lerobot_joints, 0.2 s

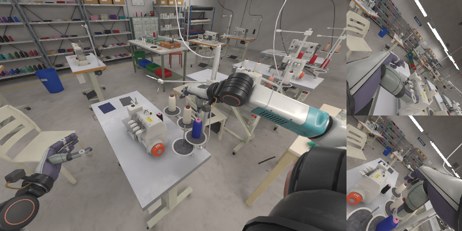R joints -31 64 35 134 42 -54 34, 432 -392 1155, 38 -5 -92, 92 0 38, 89, tips 15 -5 122, 21 99 121, 4 100 123, -12 100 120, -29 98 100. L joints 11 16 -17 106 52 -30 59, 554 22 1095, 27 -96 -9, -96 -27 4, 93, tips 15 10 122, 21 -103 119, 4 -105 123, -13 -106 119, -28 -101 98. Torso joints 546. Camera 99 -52 1468, 62 -48 -62, -61 -79 0
{"right_j1.pos": -31.4, "right_j2.pos": 64.3, "right_j3.pos": 35.4, "right_j4.pos": 134.2, "right_j5.pos": 41.7, "right_j6.pos": -54.4, "right_j7.pos": 34.2, "right_grip.pos": 96, "right_thumb_x.pos": 14.8, "right_thumb_y.pos": -4.7, "right_thumb_z.pos": 122.3, "right_index_x.pos": 21.2, "right_index_y.pos": 98.9, "right_index_z.pos": 120.5, "right_middle_x.pos": 4.0, "right_middle_y.pos": 99.8, "right_middle_z.pos": 122.9, "right_ring_x.pos": -12.5, "right_ring_y.pos": 100.1, "right_ring_z.pos": 119.5, "right_little_x.pos": -28.5, "right_little_y.pos": 98.1, "right_little_z.pos": 100.4, "left_j1.pos": 10.9, "left_j2.pos": 16.4, "left_j3.pos": -17.3, "left_j4.pos": 105.7, "left_j5.pos": 51.8, "left_j6.pos": -29.7, "left_j7.pos": 58.6, "left_grip.pos": 100, "left_thumb_x.pos": 15.0, "left_thumb_y.pos": 9.7, "left_thumb_z.pos": 122.0, "left_index_x.pos": 21.3, "left_index_y.pos": -103.4, "left_index_z.pos": 119.1, "left_middle_x.pos": 4.0, "left_middle_y.pos": -104.9, "left_middle_z.pos": 122.9, "left_ring_x.pos": -12.6, "left_ring_y.pos": -105.6, "left_ring_z.pos": 119.4, "left_little_x.pos": -28.4, "left_little_y.pos": -101.5, "left_little_z.pos": 98.4, "t1.pos": 545.7}

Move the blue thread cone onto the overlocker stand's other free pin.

{"right_j1.pos": -36.4, "right_j2.pos": 66.3, "right_j3.pos": 37.5, "right_j4.pos": 132.4, "right_j5.pos": 45.1, "right_j6.pos": -50.7, "right_j7.pos": 24.4, "right_grip.pos": 95, "right_thumb_x.pos": 14.9, "right_thumb_y.pos": -4.6, "right_thumb_z.pos": 122.4, "right_index_x.pos": 21.3, "right_index_y.pos": 99.2, "right_index_z.pos": 120.9, "right_middle_x.pos": 4.0, "right_middle_y.pos": 100.0, "right_middle_z.pos": 122.9, "right_ring_x.pos": -12.4, "right_ring_y.pos": 99.9, "right_ring_z.pos": 119.5, "right_little_x.pos": -28.4, "right_little_y.pos": 98.2, "right_little_z.pos": 100.6, "left_j1.pos": 10.9, "left_j2.pos": 16.3, "left_j3.pos": -17.3, "left_j4.pos": 105.6, "left_j5.pos": 51.8, "left_j6.pos": -29.7, "left_j7.pos": 58.6, "left_grip.pos": 100, "left_thumb_x.pos": 15.0, "left_thumb_y.pos": 9.7, "left_thumb_z.pos": 122.0, "left_index_x.pos": 21.3, "left_index_y.pos": -103.4, "left_index_z.pos": 119.1, "left_middle_x.pos": 4.0, "left_middle_y.pos": -104.9, "left_middle_z.pos": 122.9, "left_ring_x.pos": -12.6, "left_ring_y.pos": -105.6, "left_ring_z.pos": 119.4, "left_little_x.pos": -28.4, "left_little_y.pos": -101.5, "left_little_z.pos": 98.4, "t1.pos": 545.6}
